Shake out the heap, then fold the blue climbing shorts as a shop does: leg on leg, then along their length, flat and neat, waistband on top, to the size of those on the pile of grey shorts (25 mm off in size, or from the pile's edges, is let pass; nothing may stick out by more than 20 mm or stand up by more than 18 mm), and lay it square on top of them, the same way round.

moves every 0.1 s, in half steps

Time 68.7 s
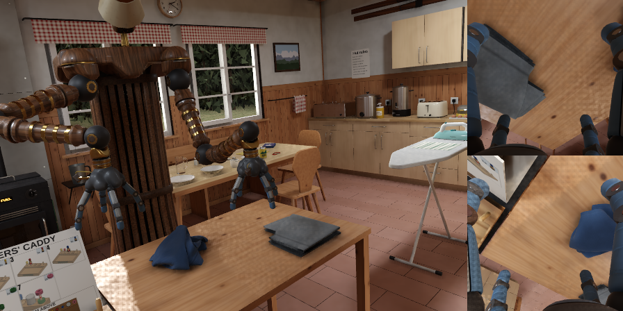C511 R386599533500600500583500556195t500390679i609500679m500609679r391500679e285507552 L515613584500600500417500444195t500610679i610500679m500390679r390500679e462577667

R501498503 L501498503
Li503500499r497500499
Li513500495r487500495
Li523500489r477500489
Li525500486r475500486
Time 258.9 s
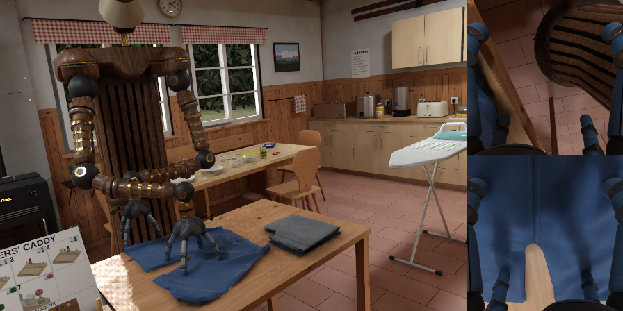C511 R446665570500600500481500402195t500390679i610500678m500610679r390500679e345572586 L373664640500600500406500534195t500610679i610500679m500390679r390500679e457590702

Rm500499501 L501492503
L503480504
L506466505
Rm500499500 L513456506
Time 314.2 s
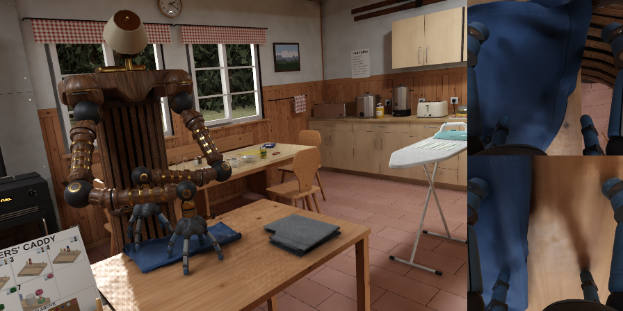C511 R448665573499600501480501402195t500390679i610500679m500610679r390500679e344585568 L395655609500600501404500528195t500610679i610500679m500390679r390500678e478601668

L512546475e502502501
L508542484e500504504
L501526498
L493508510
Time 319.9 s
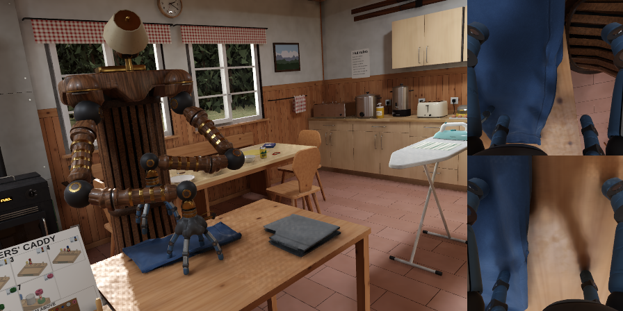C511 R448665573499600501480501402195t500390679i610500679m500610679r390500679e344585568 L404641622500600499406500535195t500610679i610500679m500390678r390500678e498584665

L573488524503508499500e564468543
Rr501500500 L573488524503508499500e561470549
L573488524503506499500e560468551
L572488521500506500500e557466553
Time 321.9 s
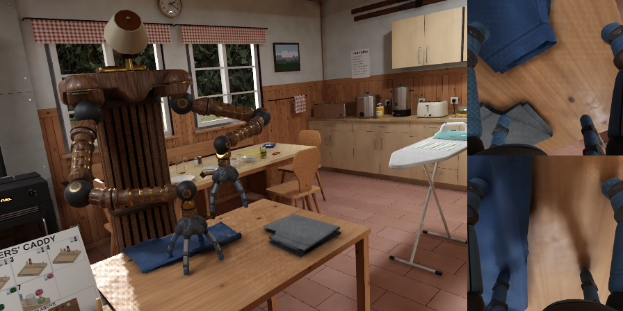C511 R448665573499600501481501402195t500391679i610500679m500610679r390500679e344585568 L486633644499600500426500567195t500610679i610500679m500390678r390500678e538542732

L569494517501510498500
Rt500500499 L557496516501508498500
L540496510498506499500
L517498506
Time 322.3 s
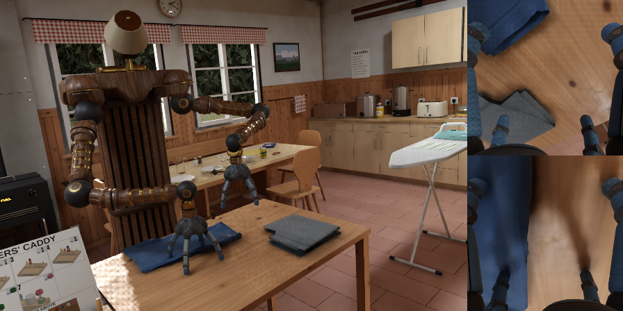C511 R448665573499600501481501402195t500390678i610500679m500610679r390500679e344585568 L499632648500600500431500572195t500610679i610500679m500390678r390500678e539536741

L504498502
hold
Rt500500501
Rr502499500
hold
L495498502
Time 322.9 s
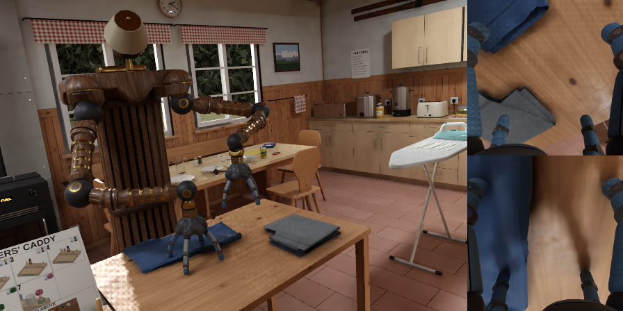C511 R448665573499600501481501402195t500390679i610500679m500610679r390500679e344585568 L500632648500600499431500572195t500610679i610500679m500390678r390500678e539536741

Rt500501500
L496498500
Rr501500501
hold
hold
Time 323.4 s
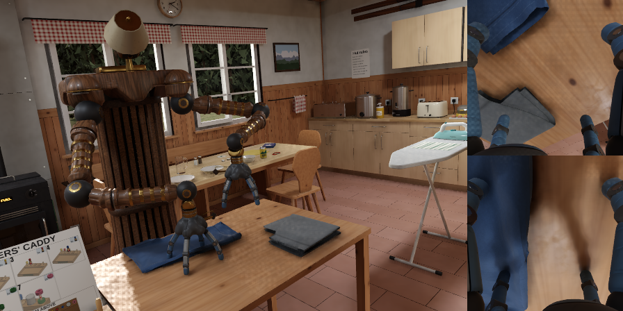C511 R448665573499600501481501402195t500390679i610500679m500610679r390500679e344585568 L500632648500600499431500572195t500610679i610500679m500390678r390500678e539536741

R497486501 L508496506
R496472503496500498500 L522492515
R497462505496498498500 L535488523
R498458508496494498500t500499500r499500500 L544488528e496472531
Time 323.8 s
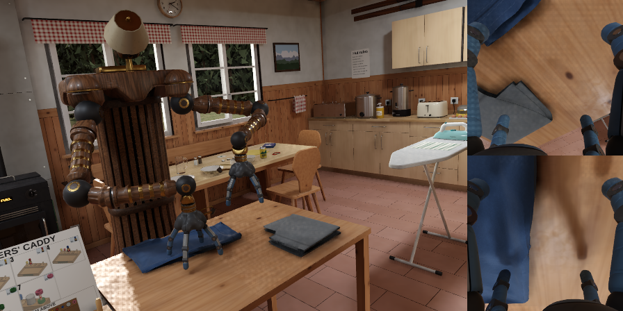C511 R448658573500600499482499402195t500391679i610500679m500610679r391500679e343584567 L506631651500600499431500572195t500610679i610500679m500390678r390500678e538534746

R500462509498488499500 L548488529
R502470510500482500500 L550486530
R502476510500478500500e512478484 L550486530
R504478511500478500500e512476484 L550486530503500499500
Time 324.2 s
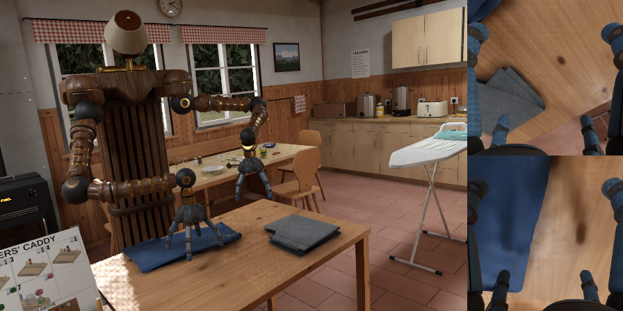C511 R449652576501600498496498400195t500390679i610500679m500610679r390500679e344581564 L518628658500600500431500572195t500610679i610500679m500390678r390500678e536528755

R503482512500478500500 L548488529
R505484513500478500500 L548488529
R507486514502480501500 L549486532
R506490516502480501500 L548486529e492478525
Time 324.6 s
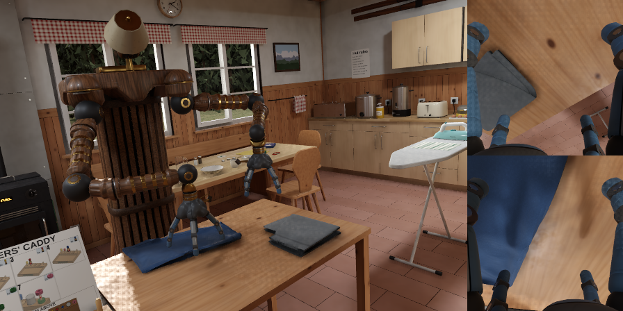C511 R450649578500600499513499401195t500390679i610500679m500610679r390500679e346577562 L529626665500600500431500572195t500610679i610500679m500390678r390500678e534523763

R505494513500484500500 L538490522
R504496511500488500500 L525492516
L512494508
L501496503
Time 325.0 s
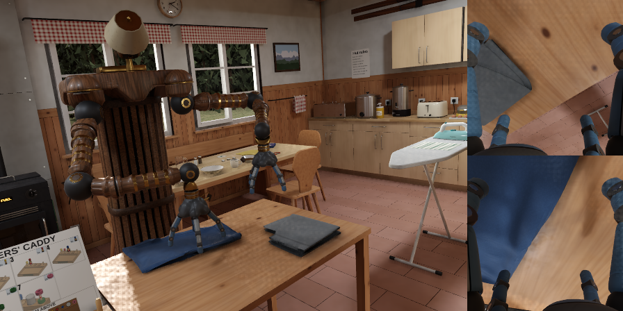C511 R451649580500600499520499402195t500390679i610500679m500610679r390500679e348576561 L534625667500600500431500572195t500610679i610500679m500390678r390500678e533520766

hold
hold
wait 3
R496498500
hold
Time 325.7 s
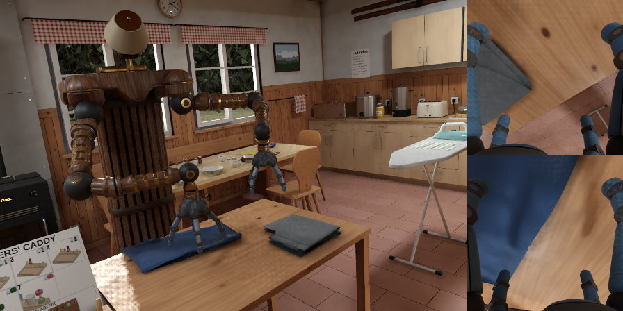C511 R451649580500600499520499402195t500390679i610500679m500610679r390500679e348576561 L534625667500600501431500572195t500610679i610500679m500390678r390500678e533520766

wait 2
Ri502500500r498500499
Ri511500495r489500495
Ri521500490r476500487
Ri524500487r471500483
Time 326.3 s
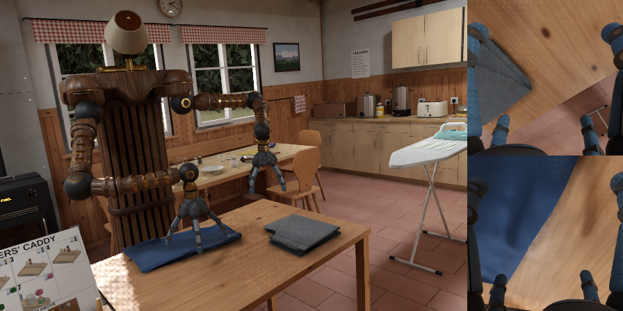C511 R451649580500600499520499402195t500390679i624500673m500610679r375500672e348576561 L534625667500600501431500572195t500610679i610500679m500390678r390500678e533520766

Ri521500487r479500487
Ri516500488r487500491
Ri511500491r491500493
Rr494500495
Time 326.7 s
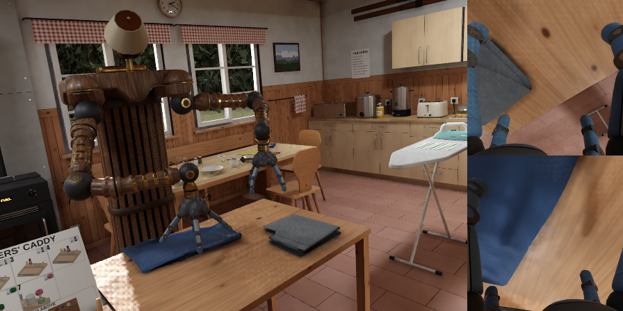C511 R451649580500600499520499402195t500390679i644500659m500610679r356500659e348576561 L534625667500600501431500572195t500610679i610500679m500390678r390500678e533520766

hold
R499498502501498498500t500506500m500494500
R502498505501494498500t500511500m500489500
R502498510500488500500t500512500m500488500
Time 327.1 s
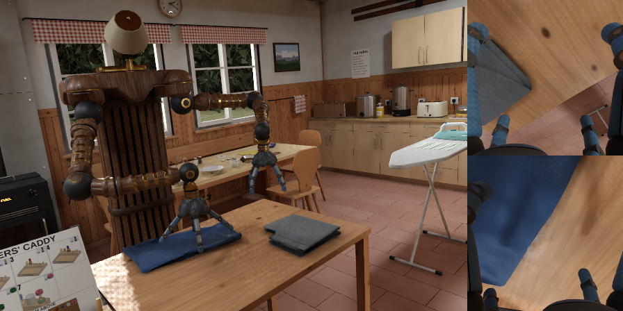C511 R452648581501600500523499403184t500398679i645500658m500602679r354500657e348576561 L534625667500600501431500572195t500610679i610500679m500390678r390500678e533520766

R505498513500484500500t500509500m500489500
R508498517500482500500t500506500m500489500e518486495
R508498517500480500500t500505500m500489500
R506498516500480500500t500505500m500489500
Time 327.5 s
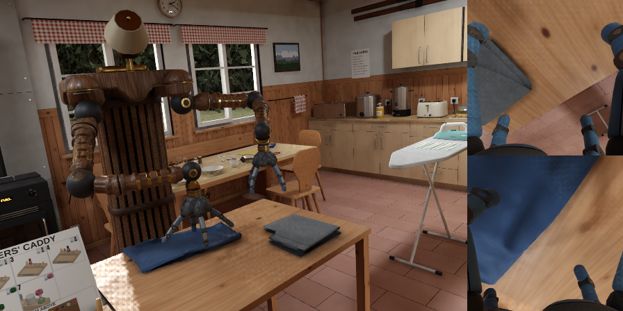C511 R454648584500600499537499407162t500407679i645500658m500588679r354500657e351574560 L534625667500600501431500572195t500610679i610500679m500390678r390500678e533520766

R506500516500480500500t500507500m500489500
R506498516500480500500t500508500m500489500
R506498516500482500500t500508500m500488500 L497498501
R508498517501482498500t500508500m500488500
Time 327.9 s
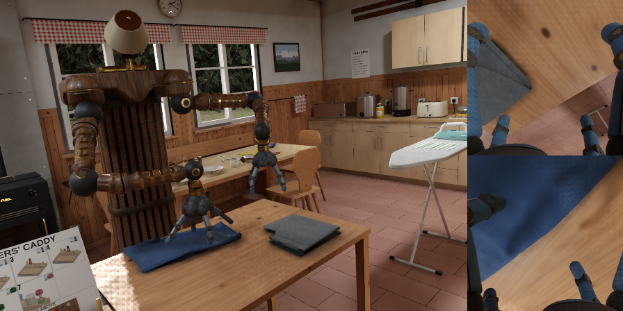C511 R455648588500600499551499414140t500416679i645500658m500575679r354500657e354573560 L534625667500600501431500572195t500610679i610500679m500390678r390500678e533520766

R508498517501480498500t500508500m500488500
R506498516500480500500t500508500m500488500
R506498516500482500500t500508500m500488500e520486496
R507498514500482500500t500508500m500488500
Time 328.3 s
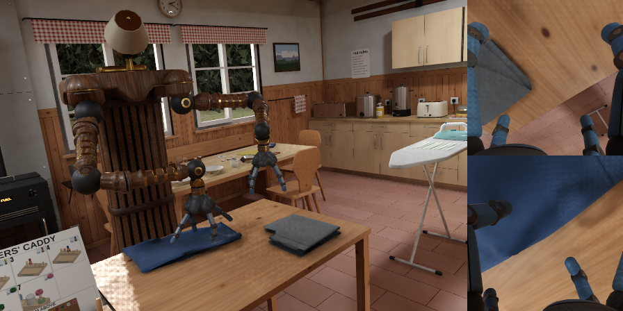C511 R458648591501600500563499422116t500426679i645500658m500561679r354500657e357571560 L534625667500600501431500572195t500610679i610500679m500390678r390500678e533520766

R507498514500480500500t500509500m500488500
R508500517500480500500t500511500m500488500
R506500516501482498500t500512500m500487500
R506498516501482498500t500512500m500487500
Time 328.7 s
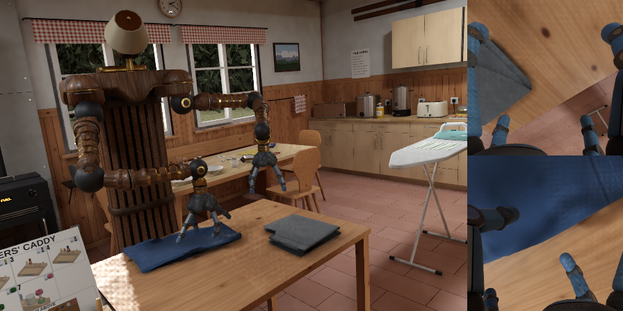C511 R460649595501600500574499433089t500439679i645500658m500547679r354500657e360569560 L534625667500600501431500572195t500610679i610500679m500390678r390500678e533520766

R506498516500480500500t500513500m500487500
R506498516500480500500t500513500m500487500
R506498516500482500500t500513500m500494500
R506498516500482500500t500513500m500494500
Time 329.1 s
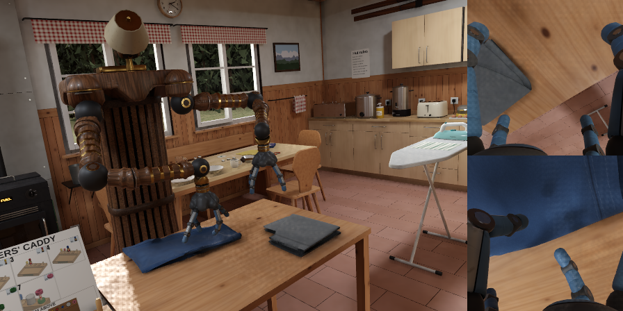C511 R462648598501600500583499444060t500455679i645500658m500535679r354500657e364568560 L534625667500600501431500572195t500610679i610500679m500390678r390500678e533520766

R506498516500480500500t500513499
R506498516500480500500t500504499m500493498e520488500
R506498516500482500500t500512495i496500504m500480491r505500504e520486500
R507498514500482500500t500504500i501500500m500500499r500501500
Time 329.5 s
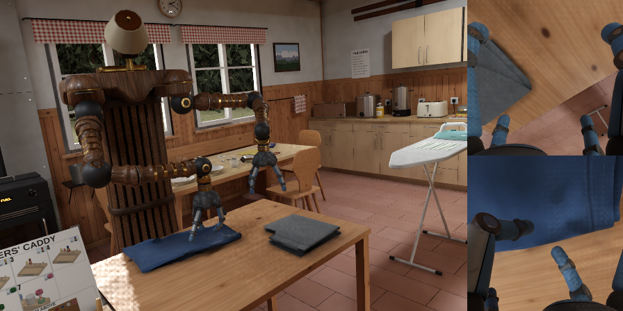C511 R463648602500600500591500457036t500467677i645500659m500523675r356500659e367566560 L534625667500600501431500572195t500610679i610500679m500390678r390500678e533520766

R506498516502480501500t500507498i498500502m500493497r502500502
R506500516503480499500t500496502i502500498m500511504r498500498
R506498516501482498500t500499501m500507503
R506498516500482500500
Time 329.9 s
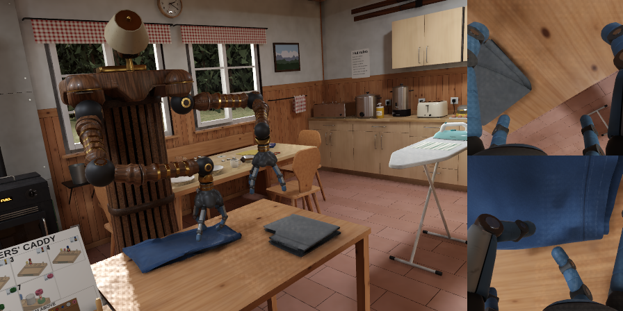C511 R465648605500600501596500472043t500467678i643500660m500530678r355500658e370564561 L534625667500600501431500572195t500610679i610500679m500390678r390500678e533520766

R508498517500480500500t500501501
R506500516500480500500
R506500516500482500500r499500500
R506498516501482498500e521488503
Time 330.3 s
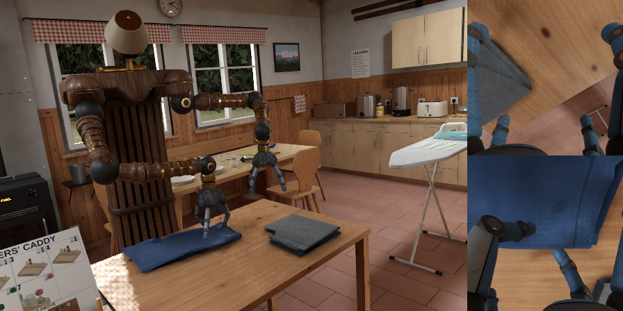C511 R467649609500600501599500486044t500468679i643500660m500532679r354500657e374563562 L534625667500600501431500572195t500610679i610500679m500390678r390500678e533520766

R507500514501480498500
R505502513500480500500
R505504518500482500500
R506502516500482500500
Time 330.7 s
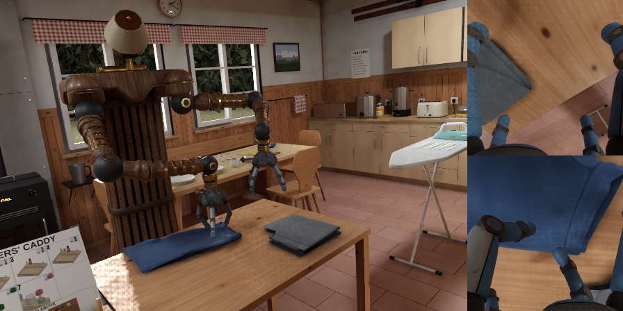C511 R469649612500600501600500501044t500468679i643500660m500532679r354500657e378561563 L534625667500600501431500572195t500610679i610500679m500390678r390500678e533520766

R506504516500480500500
R506506516500480500500
R506506516501482498500
R505506513501482498500
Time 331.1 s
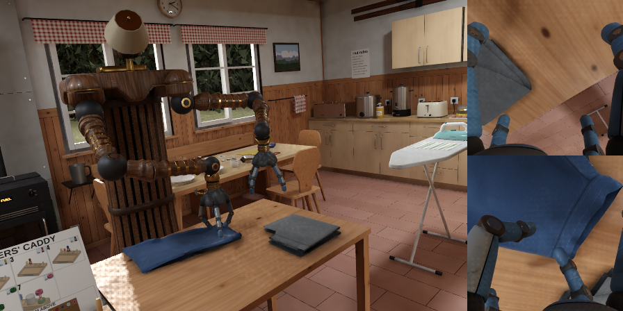C511 R471651615500600501599500516044t500468679i643500660m500532679r354500657e381561564 L534625667500600501431500572195t500610679i610500679m500390678r390500678e533520766

R504506515500480500500
R506506516498480499500
R506506516498482499500e521492508
R506508516500482500500e521494508
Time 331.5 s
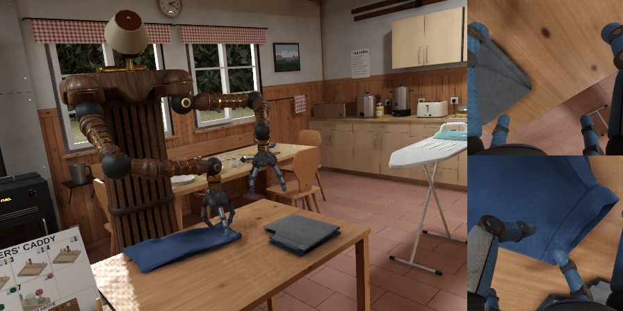C511 R473653618500600500595500531044t500468679i643500660m500532679r354500657e385560566 L534625667500600501431500572195t500610679i610500679m500390678r390500678e533520766

R506508516500480500500e517500510
R504508515500480500500e516502512
R504508515501482498500e517496510
R506510516501482498500
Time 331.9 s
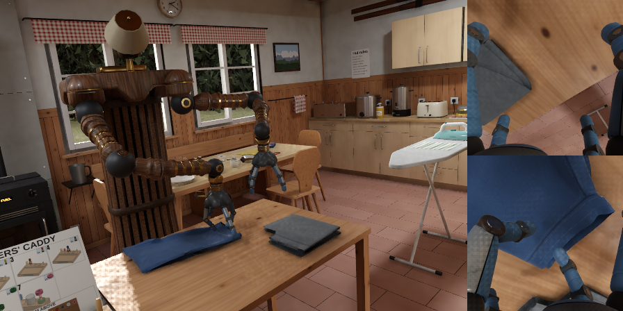C511 R474655622500600501589500545044t500468679i643500660m500532679r354500657e388560567 L534625667500600501431500572195t500610679i610500679m500390678r390500678e533520766

R506508516500480500500
R505508513500482500500
R502506510500488500500
R499504506500492500500
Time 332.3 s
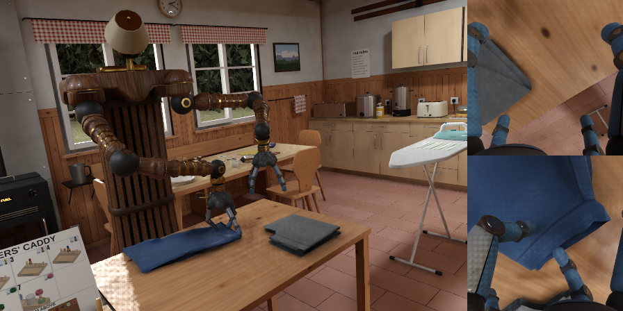C511 R476657624499600501583500555044t500468679i643500660m500532679r354500657e391559569 L534625667500600501431500572195t500610679i610500679m500390678r390500678e533520766

R498500504
hold
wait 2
R497500501
R497506501
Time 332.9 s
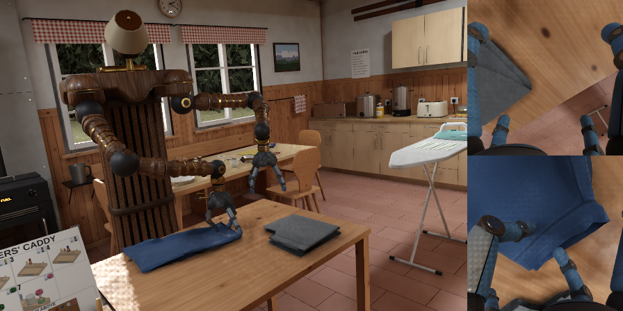C511 R476657625499600501583500556044t500468679i643500660m500532679r354500657e391559570 L534625667500600501431500572195t500610679i610500679m500390678r390500678e533520766

R496510500
R496510498
R496508498
R496510500
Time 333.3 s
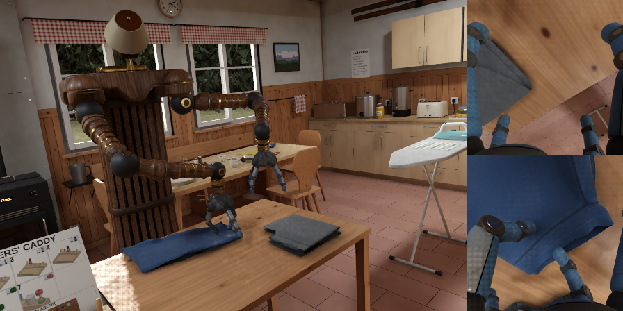C511 R476660624499600501583500556044t500468679i643500660m500532679r354500657e391561570 L534625667500600501431500572195t500610679i610500679m500390678r390500678e533520766

R496510500
R496510500
R497508501
R497508501
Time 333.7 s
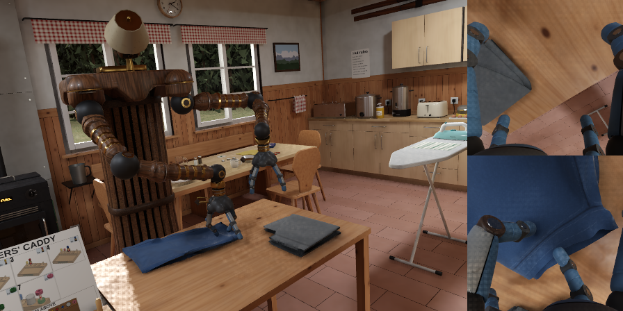C511 R475662624499600501583500556044t500468679i643500660m500532679r354500657e391562571 L534625667500600501431500572195t500610679i610500679m500390678r390500678e533520766

R497510501
R497510501
R498510499
R496514498
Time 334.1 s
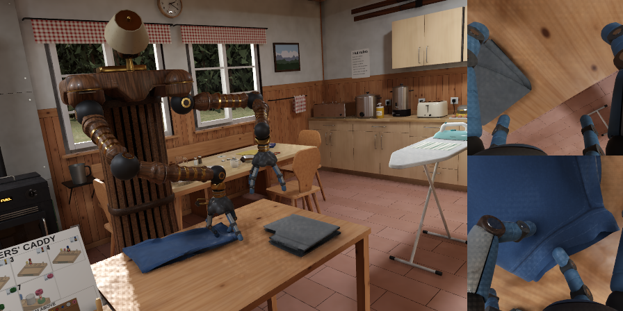C511 R476664625500600501583500556043t500468679i643500660m500531678r354500657e390563572 L534625668500600500431500572195t500610679i610500679m500390678r390500678e533520766

R496498500m500502501
Rm500503502
hold
hold
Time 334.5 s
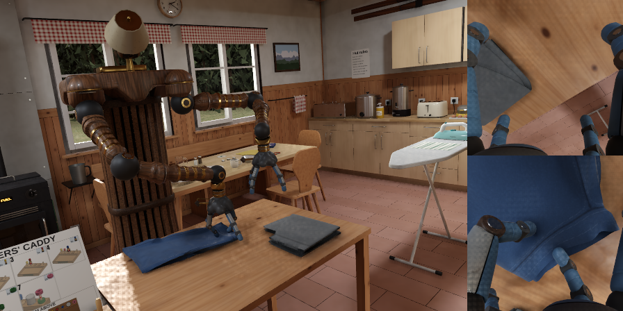C511 R475664624500600501583500556043t500468679i644500660m500531678r354500657e390563571 L534625667500600501431500572195t500610679i610500679m500390678r390500678e533520766

hold
Rt500499500m500503502
R498500499t500504500m500498501
Rt500505500m500496501
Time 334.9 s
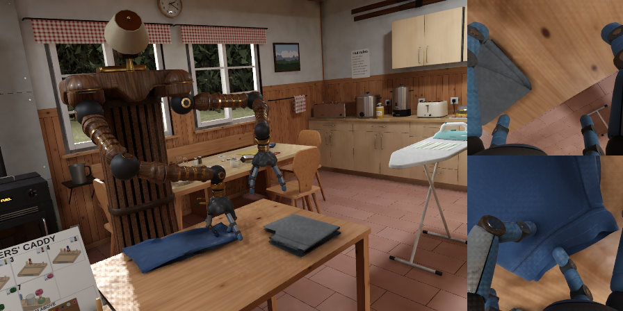C511 R475664624500600501583500556041t500469679i644500660m500531679r354500657e390563571 L534625667500600501431500572195t500610679i610500679m500390678r390500678e533520766

Rm500496500
Rt500505500m500495500
Rt500505500m500495500
R496502500t500505500
